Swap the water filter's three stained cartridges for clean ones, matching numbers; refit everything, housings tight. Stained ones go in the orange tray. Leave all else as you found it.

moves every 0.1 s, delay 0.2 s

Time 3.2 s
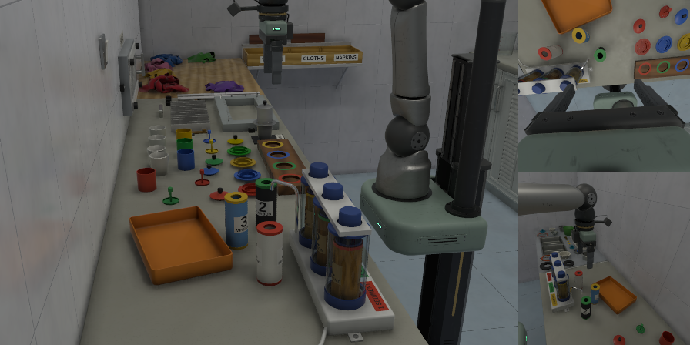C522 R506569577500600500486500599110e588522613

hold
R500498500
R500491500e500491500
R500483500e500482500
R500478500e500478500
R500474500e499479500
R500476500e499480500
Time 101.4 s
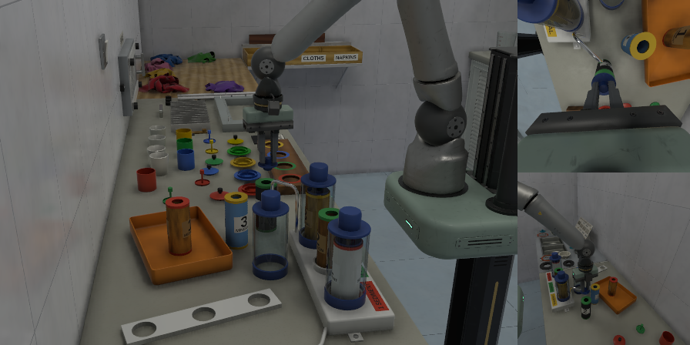C522 R503618569500600500402500478017e574503564

R498519507
R499522504
R499520502
R500516501
R500513500
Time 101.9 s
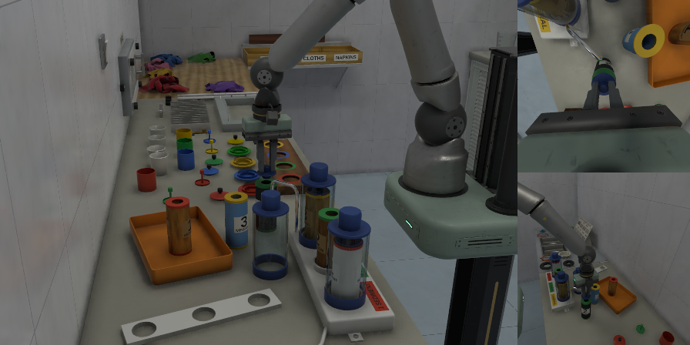C522 R503626572500600500402500478017e568506563

R500511500
R500508499
R500506499
R500504499500500500500
R500502499
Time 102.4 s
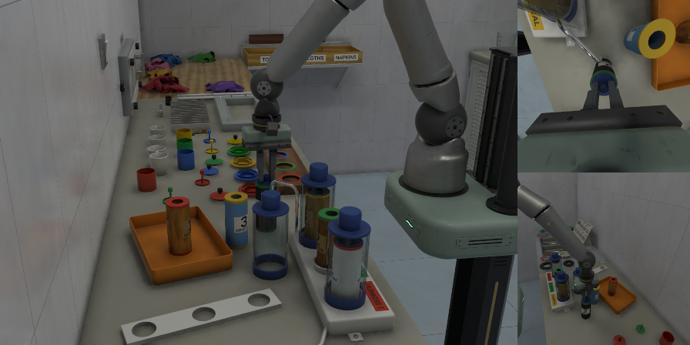C522 R503631573500600500402500478017e565507563

R500501499
hold
hold
R500500500
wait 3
R500500500500500500540
R500500500500500500540
R500500500500500500540
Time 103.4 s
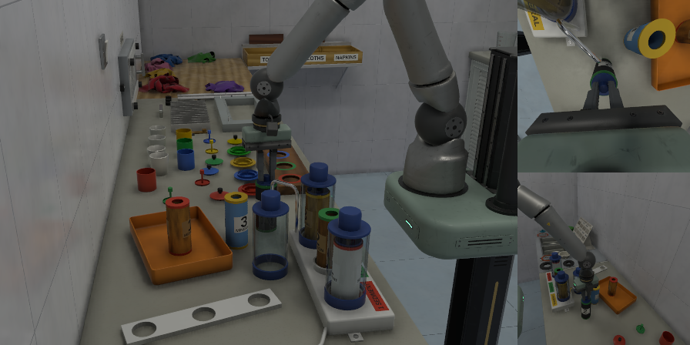C522 R503631573500600500402500478017e565507563

R500500500500500500526
hold
hold
R500497500
R500488499
R501479496
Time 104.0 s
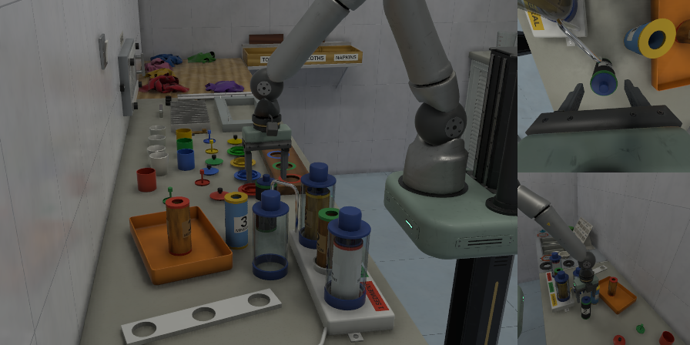C522 R503631573500600500402500478075e565507563

R505473489
R510469480
R516467469
R520466461
R522467458
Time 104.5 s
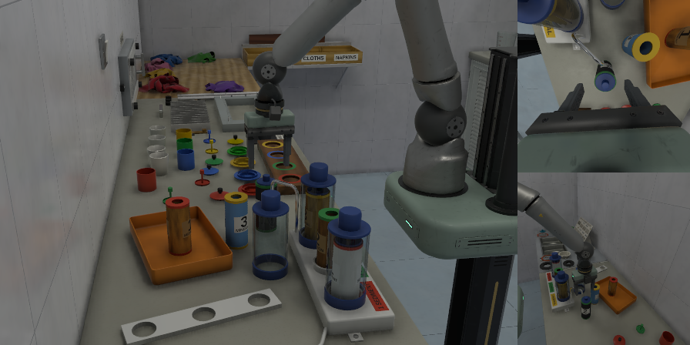C522 R506617566500600500402500478075e579502565

R522473457
R524485453
R525495449
R526499448
R526503450
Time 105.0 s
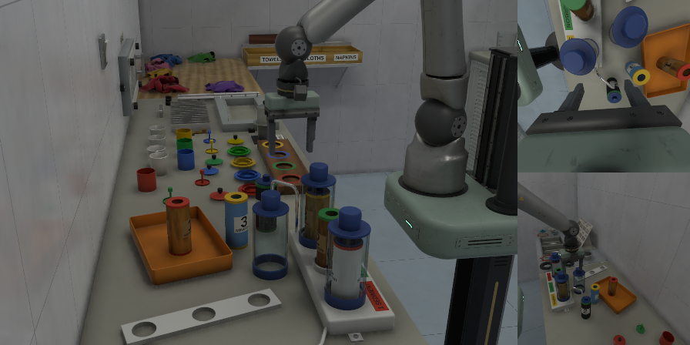C522 R519604542500600500402500478075e593499567

R525510453
R521521457
R517534464
R513541473
R508541486
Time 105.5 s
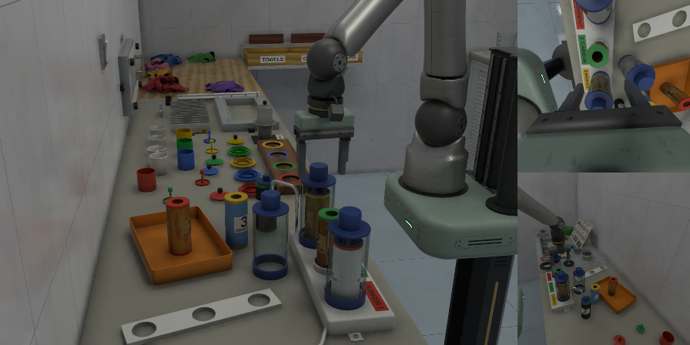C522 R532610516500600500402500478075e590500560

R503536495
R500527499
R500518500
R500508500
hold
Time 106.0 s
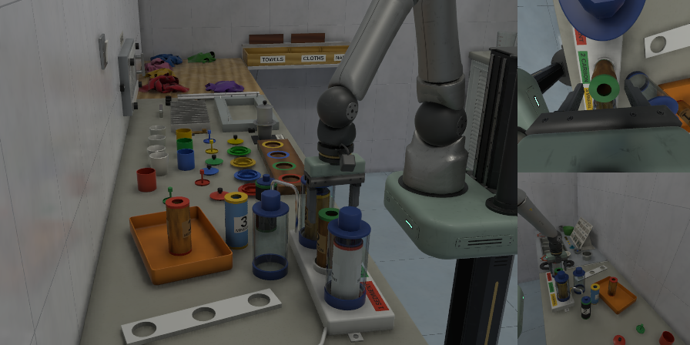C522 R535629511500600500402500478075e581504550

hold
hold
hold
R500500501
hold
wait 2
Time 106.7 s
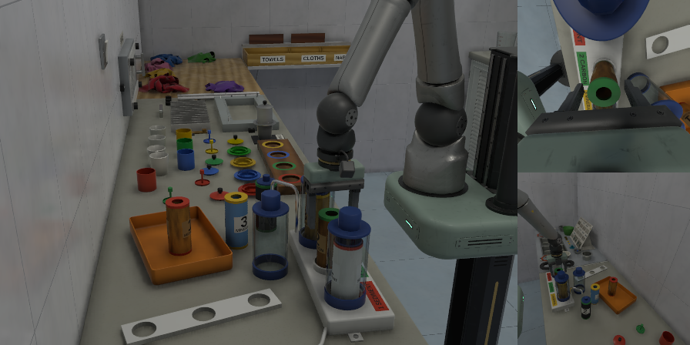C522 R535630511500600500402500478075e581504550

R500500500500500500469
hold
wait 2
R500497500
R500490500
R500481500
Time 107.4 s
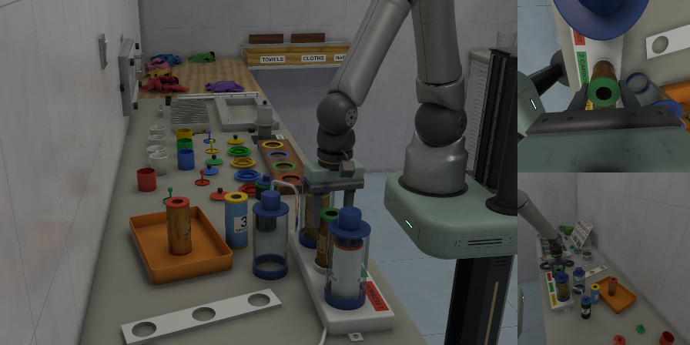C522 R535630511500600500402500478054e581504550

R500473500
R497465498
R489464492
R477473485
R461489478e481509479
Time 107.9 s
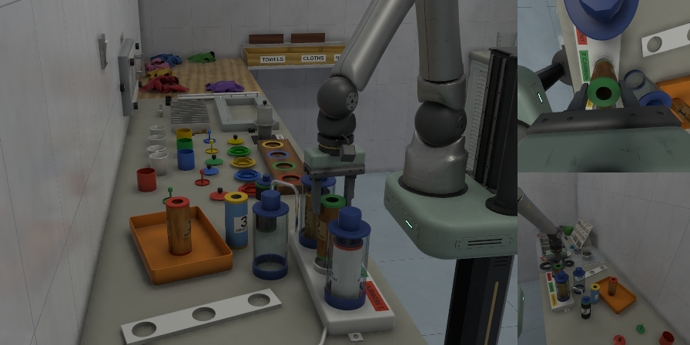C522 R534620510500600500402500478054e586502555

R450498478
R445504485
R442507496
R442510506
R444511515
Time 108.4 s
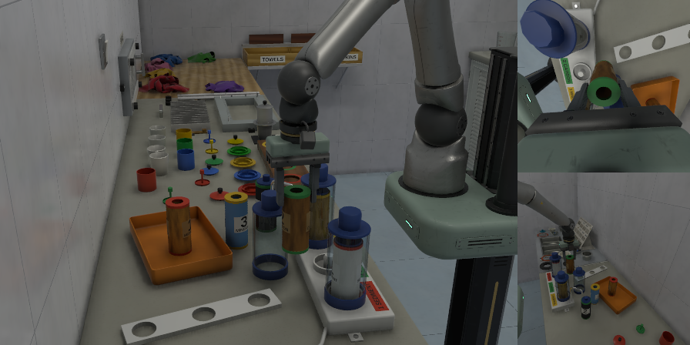C522 R513614501501600500402501478054e575507545

R445511522
R447510526
R448510528
R448510528
R448511526
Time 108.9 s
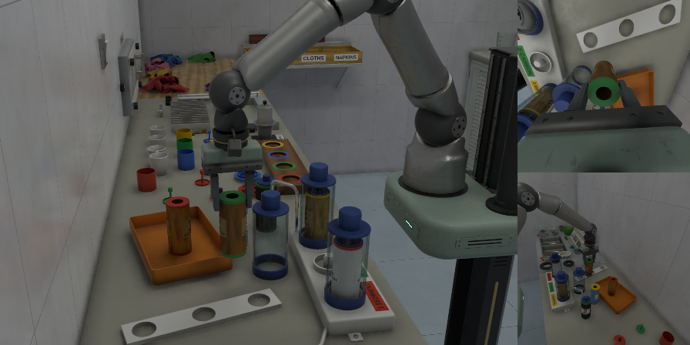C522 R479620510501600500402501478054e551521542

R451513522
R457519516
R467524510
R482526504e484523496
R494523501
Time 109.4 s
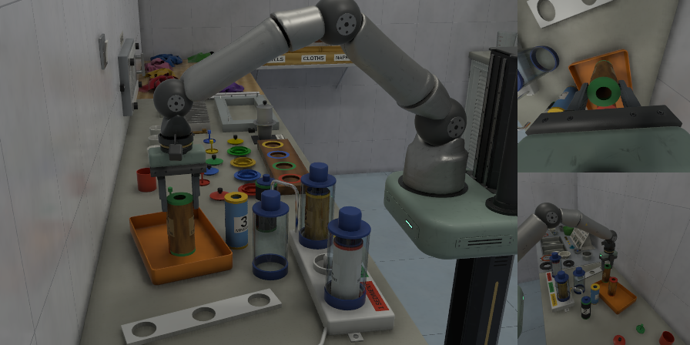C522 R453629522501600500402501478054e532538545

R500516499
R500509500
hold
hold
R500500500500500500520
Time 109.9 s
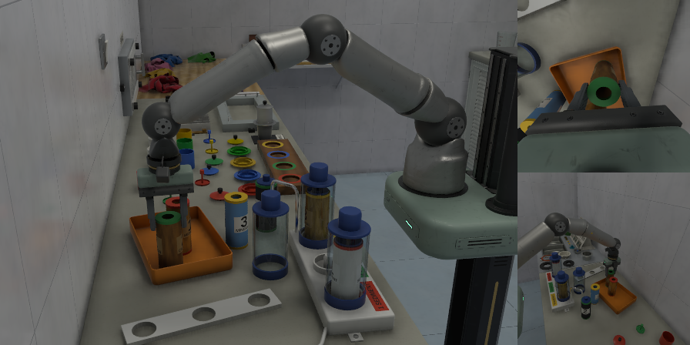C522 R450638522500600500402500478054e530542543

hold
hold
hold
R501499500
R501491500
R500481500
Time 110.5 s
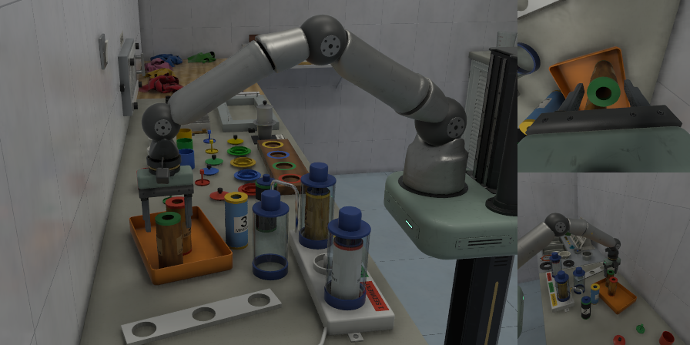C522 R450638522500600500402500478074e530542543

R503472502
R507466506
R519471518
R532481531
R541489539
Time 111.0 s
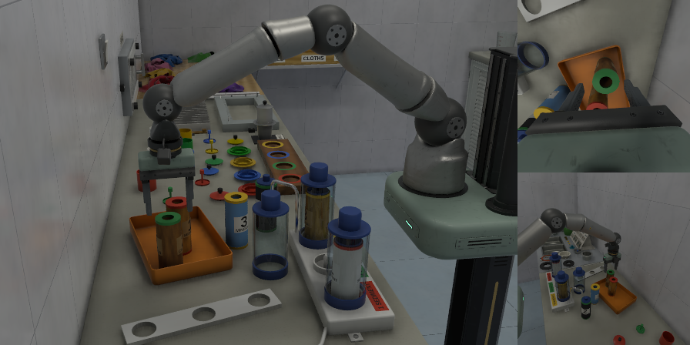C522 R451626523500600500402500478074e533536545

R545494542
R546497542
R545497542
R545498542e533476516
R545498542
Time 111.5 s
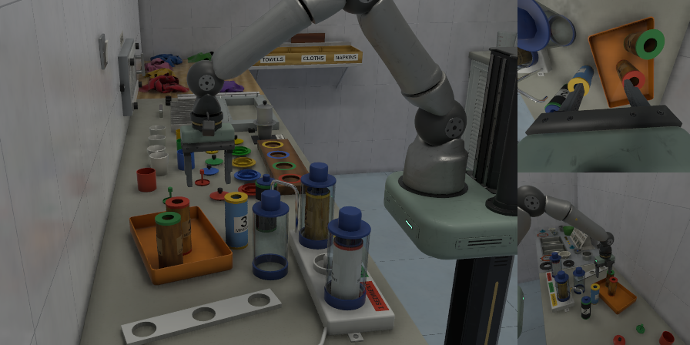C522 R473620544500600500402500478074e550517556

R543501540
R541505539
R533507531
R523507521
R511506511
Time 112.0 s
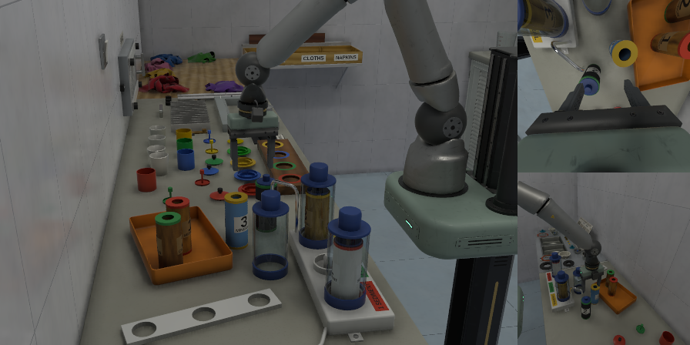C522 R496621567500600500402500478074e568506566

hold
hold
R500500500
hold
R500506500
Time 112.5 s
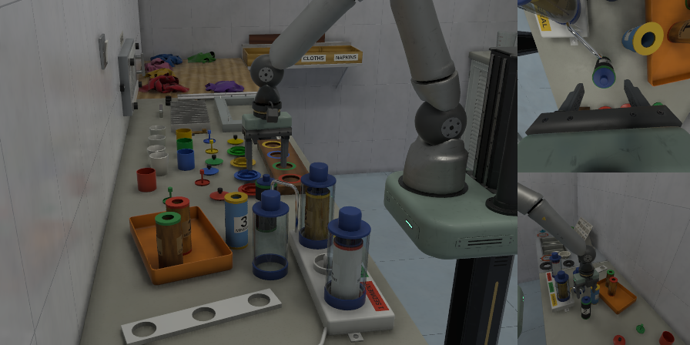C522 R503623573500600500402500478074e570505568

R500514500
R499524500
R500531500
R500529500
R500522500
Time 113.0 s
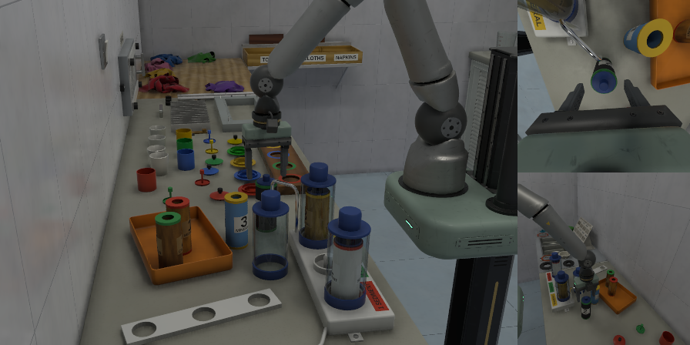C522 R503631573500600500402500478074e566506568

R500512500
hold
hold
R500499500500500500470
R500500500
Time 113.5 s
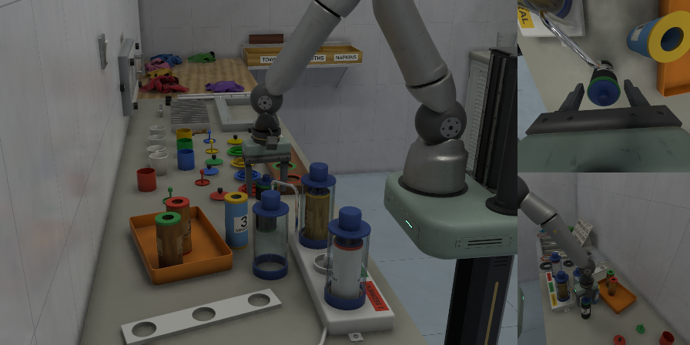C522 R503639573500600500402500478074e559510568

hold
hold
R500500500
R500492500
R500481500
R500465500
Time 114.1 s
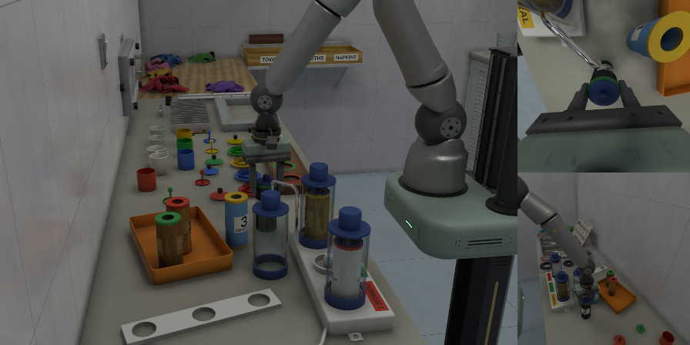C522 R503639573501600500402500478054e560509568

R500451500
R500442500
R500441500
R501443496
R504447491
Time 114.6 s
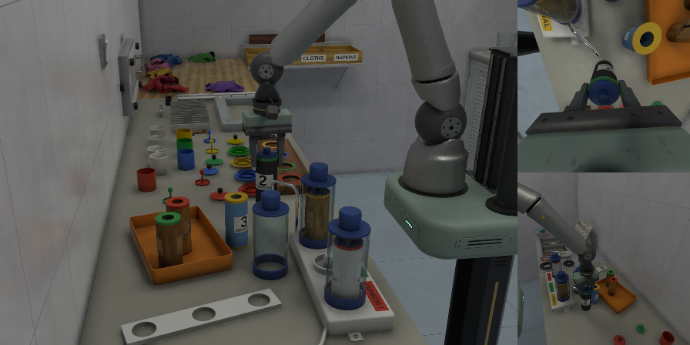C522 R503615573500600500402500478054e577502570

R508460480
R510475469
R511481457
R512482449500500500500
R513485444
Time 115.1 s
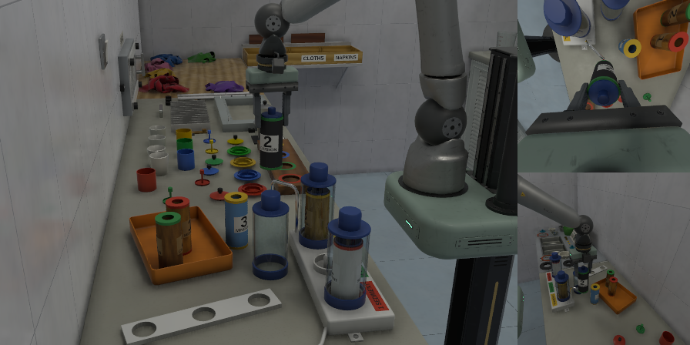C522 R507593562500600500402500478054e590499570

R513489442
R516494443
R520498444
R526505450
R531514457
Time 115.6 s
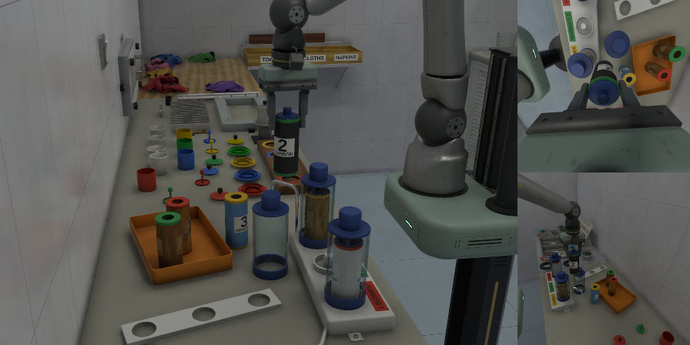C522 R515587531500600501402500478054e593499567

R529529469
R523543480
R518551488
R517551491
R514541494
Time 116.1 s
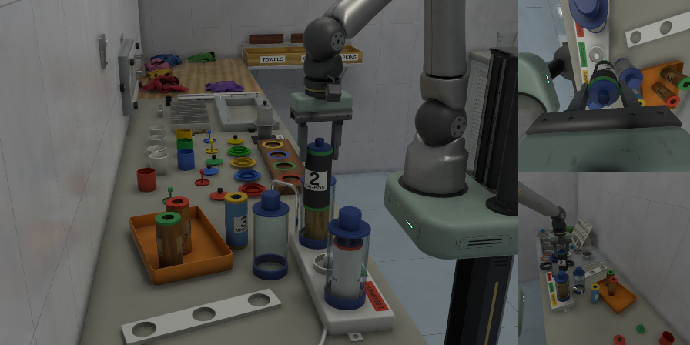C522 R529602513500600500402500478054e590500562

R509528496
R505514498
hold
hold
R500499500
